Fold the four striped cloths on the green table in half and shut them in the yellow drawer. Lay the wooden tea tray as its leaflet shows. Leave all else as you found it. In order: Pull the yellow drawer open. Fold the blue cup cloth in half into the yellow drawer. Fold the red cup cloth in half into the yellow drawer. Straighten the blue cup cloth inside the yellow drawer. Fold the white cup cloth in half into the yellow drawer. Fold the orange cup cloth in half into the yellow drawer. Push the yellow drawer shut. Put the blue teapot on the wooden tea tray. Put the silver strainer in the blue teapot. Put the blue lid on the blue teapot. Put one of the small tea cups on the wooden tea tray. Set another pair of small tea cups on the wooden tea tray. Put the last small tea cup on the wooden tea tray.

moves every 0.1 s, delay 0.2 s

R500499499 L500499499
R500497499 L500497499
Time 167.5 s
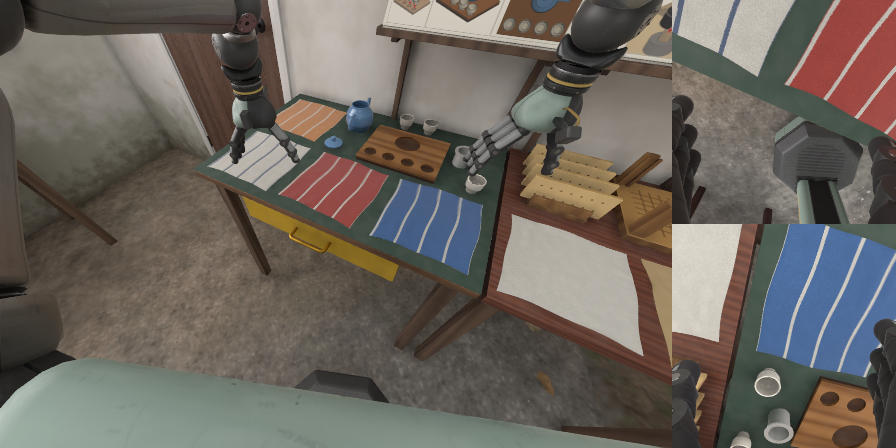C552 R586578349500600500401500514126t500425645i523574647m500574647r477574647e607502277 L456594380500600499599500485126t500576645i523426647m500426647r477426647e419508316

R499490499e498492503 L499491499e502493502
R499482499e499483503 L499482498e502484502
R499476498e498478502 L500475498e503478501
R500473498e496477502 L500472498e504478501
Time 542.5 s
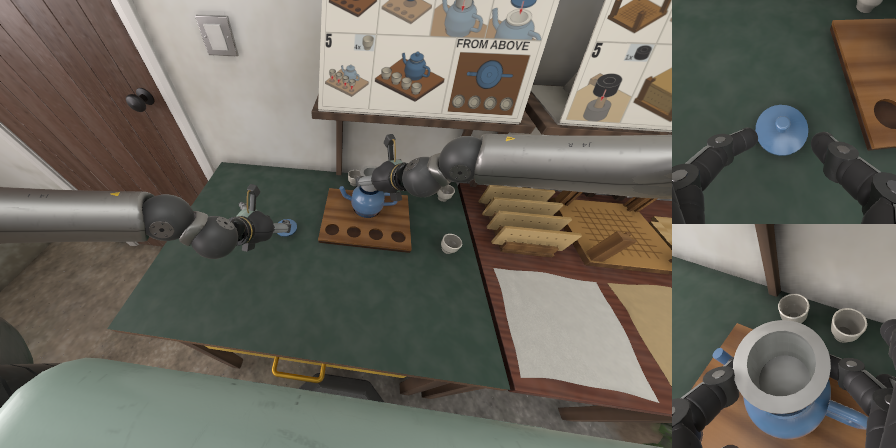C552 R526614384473562574594500533048t500465645i523578645m500530646r477579645e608540296 L458629356523567571595500469040t500530645i523400631m500472647r477398629e369549294

R501504499500499500500
R501503498
R501503498
R500504499
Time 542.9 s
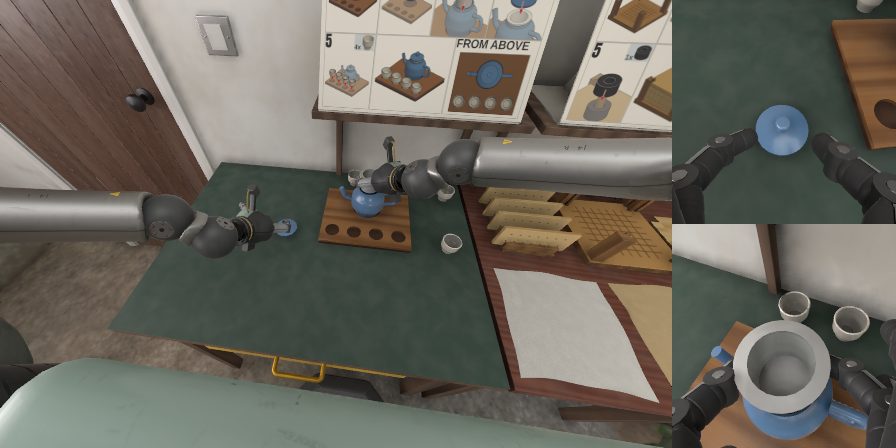C552 R526616384473562574594500534048t500465645i523578645m500530646r477579645e608541296 L458629356523567571595500469040t500530645i523400631m500472647r477398629e369549294

R500504499
R500504499
R501504499
R501504499
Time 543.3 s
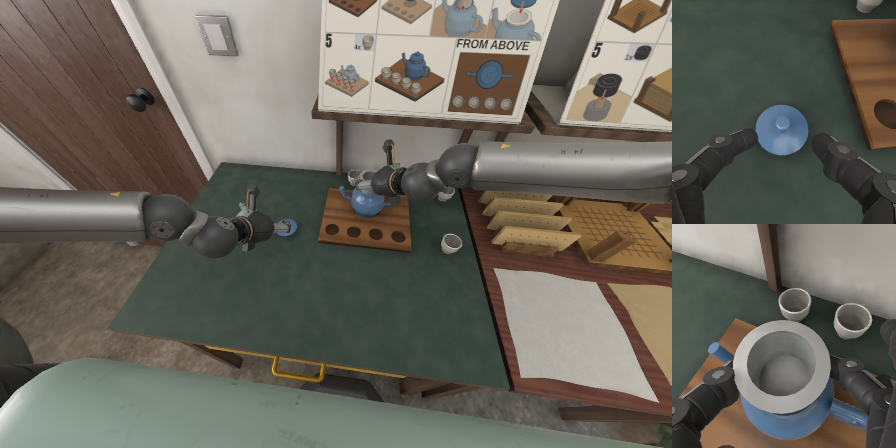C552 R526618384473562574594500534048t500465645i523578645m500530646r477579645e608543296 L458629356523567571595500469040t500530645i523400631m500472647r477398629e369549294

R501503499
R500503499
R500504499
R501504499
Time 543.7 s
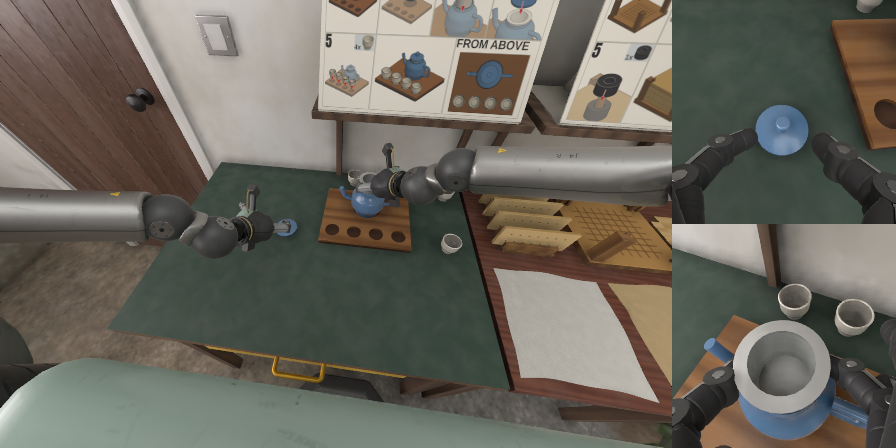C552 R526620384473562574594500534048t500465645i523578645m500530646r477579645e608544297 L458629356523567571595500469040t500530645i523400631m500472647r477398629e369549294

R501504499
R501503499
hold
hold
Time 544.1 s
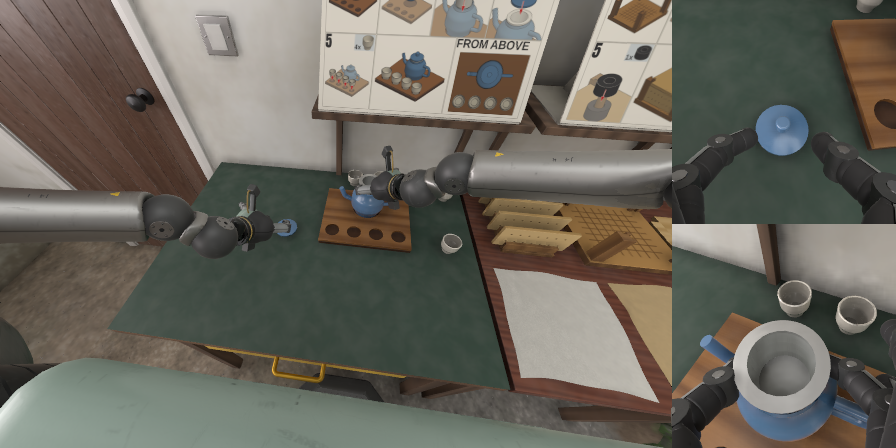C552 R526622384473562574594500534048t500465645i523578645m500530646r477579645e608545297 L458629356523567571595500469040t500530645i523400631m500472647r477398629e369549294

R500501498t500504500m500493499
Rt500499500m500499500
Rm500501500
Rt500499500
R501500499t500499500m500501500
Rt500499500m500502500
Rt500497500m500504500
